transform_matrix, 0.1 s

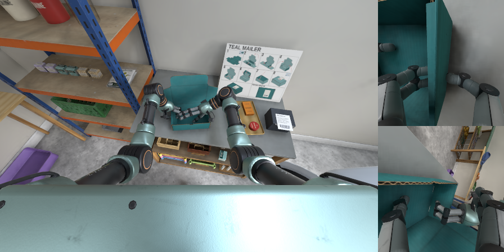R 515 3 77, -19 80 -56, -31 50 81, 126, tips 0 -73 147, 12 74 146, -12 74 147. L 566 94 16, 2 -30 -95, -7 95 -30, 21, tips 0 17 127, 12 -22 130, -12 -22 129. Base. Head 0 60. Camera 113 0 688, 50 0 -86, 0 -100 0
right matrix: -0.931 -0.309 -0.192 0.515 -0.330 0.496 0.803 0.003 -0.154 0.811 -0.564 0.077; gripper: 0.126; thumb: 0.000 -0.073 0.147; index: 0.012 0.074 0.146; middle: -0.012 0.074 0.147
left matrix: -0.997 -0.071 0.019 0.566 -0.073 0.950 -0.302 0.094 0.003 -0.303 -0.953 0.016; gripper: 0.021; thumb: 0.000 0.017 0.127; index: 0.012 -0.022 0.130; middle: -0.012 -0.022 0.129
base: 0.000 0.000 0.000
head: 0.001 1.047

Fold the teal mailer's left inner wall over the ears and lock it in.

right matrix: -0.932 -0.299 -0.205 0.514 -0.331 0.476 0.814 0.003 -0.146 0.827 -0.543 0.063; thumb: 0.000 -0.101 0.130; index: 0.012 0.073 0.147
left matrix: -0.997 -0.072 0.016 0.567 -0.073 0.958 -0.276 0.092 0.005 -0.276 -0.961 0.011; gripper: 0.020; thumb: 0.000 0.016 0.127; index: 0.012 -0.021 0.129; middle: -0.012 -0.020 0.129
